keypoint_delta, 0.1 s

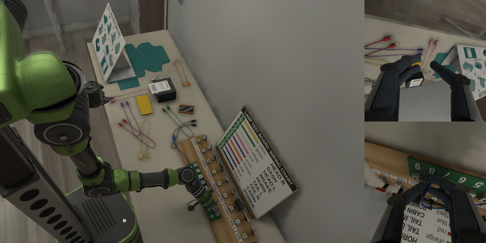R 225 1203 411, 48 88 -4, -53 32 78, 5, tips 0 -8 146, 12 17 147, -12 11 145. L -326 1085 928, 15 88 46, -53 -32 79, 18, tips 0 18 145, 12 -17 146, -12 -17 146. Base. Camera 1252, 6 81 59, 100 -7 0

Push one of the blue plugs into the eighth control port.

R500506502496502502501499495t500513494m500479490 L501500500 B500500500
